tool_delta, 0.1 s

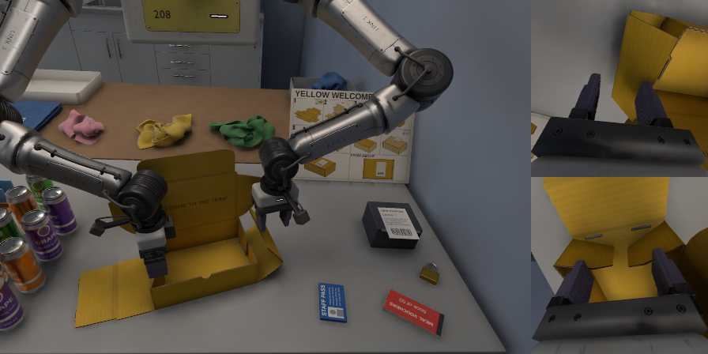R -209 583 487, 0 100 0, -32 0 95, 80. L 48 546 576, 0 100 1, -94 1 -34, 49. Base. Camera 664, 3 59 81, 100 -6 0

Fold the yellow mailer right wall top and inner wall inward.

R500504505499500500500 L499533504500500500519 B500500500
